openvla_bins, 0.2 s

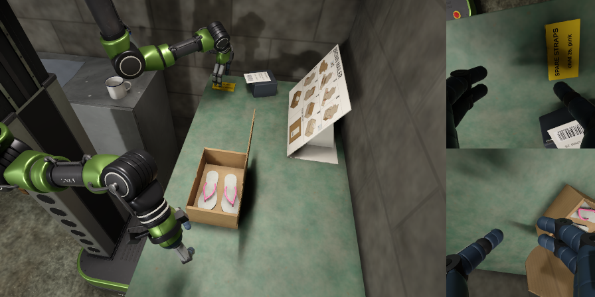R -87 212 630, 24 51 83, -37 -74 56, 40, tips 0 -29 145, 12 27 146, -12 28 146. L -3 -321 1214, -5 67 74, 42 -66 62, 78, tips 0 48 145, 12 -47 147, -12 -47 146. Base. Camera 804, 0 -66 -75

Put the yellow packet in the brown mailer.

128 128 128 128 128 128 81 128 128 128 128 128 128 128 128 128 131 112 167 127 114 100 161 128 128 128 128 128 128 128 128 128 128 128 128
